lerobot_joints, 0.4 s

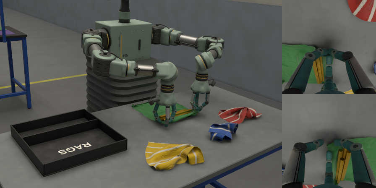R joints 85 24 -93 89 -126 102 63, 536 -101 21, 1 1 -100, -87 50 0, 33, tips 0 -25 146, 21 12 146, -21 12 146. L joints 87 27 -93 91 -125 103 62, 531 117 39, -1 0 -100, 86 50 -1, 1, tips 0 6 147, 5 -8 147, -9 -5 141. Torso joints 344. Base. Camera 1580 -1029 655, -75 56 -34, 59 81 4
{"right_j1.pos": 85.1, "right_j2.pos": 24.3, "right_j3.pos": -93.0, "right_j4.pos": 88.6, "right_j5.pos": -126.3, "right_j6.pos": 101.6, "right_j7.pos": 63.2, "right_grip.pos": 23, "right_thumb_x.pos": 0.0, "right_thumb_y.pos": -24.8, "right_thumb_z.pos": 146.4, "right_index_x.pos": 21.2, "right_index_y.pos": 12.0, "right_index_z.pos": 146.2, "right_middle_x.pos": -20.9, "right_middle_y.pos": 12.2, "right_middle_z.pos": 146.0, "left_j1.pos": 87.3, "left_j2.pos": 26.8, "left_j3.pos": -93.1, "left_j4.pos": 90.9, "left_j5.pos": -124.6, "left_j6.pos": 103.3, "left_j7.pos": 62.2, "left_grip.pos": 1, "left_thumb_x.pos": 0.0, "left_thumb_y.pos": 5.9, "left_thumb_z.pos": 146.6, "left_index_x.pos": 5.3, "left_index_y.pos": -7.7, "left_index_z.pos": 146.9, "left_middle_x.pos": -8.8, "left_middle_y.pos": -4.9, "left_middle_z.pos": 141.0, "t1.pos": 344.3, "forward.pos": 0.0, "left.pos": 0.0, "turn_left.pos": 0.0}

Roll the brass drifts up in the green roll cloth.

{"right_j1.pos": 84.4, "right_j2.pos": 24.1, "right_j3.pos": -93.1, "right_j4.pos": 88.2, "right_j5.pos": -126.6, "right_j6.pos": 101.0, "right_j7.pos": 63.3, "right_grip.pos": 23, "right_thumb_x.pos": 0.0, "right_thumb_y.pos": -25.0, "right_thumb_z.pos": 146.5, "right_index_x.pos": 21.6, "right_index_y.pos": 12.1, "right_index_z.pos": 146.4, "right_middle_x.pos": -21.3, "right_middle_y.pos": 12.6, "right_middle_z.pos": 146.1, "left_j1.pos": 87.3, "left_j2.pos": 26.8, "left_j3.pos": -93.1, "left_j4.pos": 90.9, "left_j5.pos": -124.6, "left_j6.pos": 103.3, "left_j7.pos": 62.2, "left_grip.pos": 16, "left_thumb_x.pos": 0.0, "left_thumb_y.pos": -19.9, "left_thumb_z.pos": 128.8, "left_index_x.pos": -24.7, "left_index_y.pos": 14.1, "left_index_z.pos": 118.8, "left_middle_x.pos": 10.8, "left_middle_y.pos": 5.8, "left_middle_z.pos": 126.6, "t1.pos": 344.3, "forward.pos": 0.0, "left.pos": 0.1, "turn_left.pos": 0.0}
